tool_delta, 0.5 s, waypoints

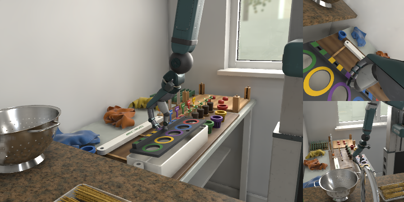R 21 310 804, 16 98 -12, -82 20 54, 11, tips 15 33 124, 21 58 125, 4 59 125. Base. Camera 427, -1 26 97, 100 4 0

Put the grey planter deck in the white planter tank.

R500507515498499500489t502517494i499490496m500495498 B500500500
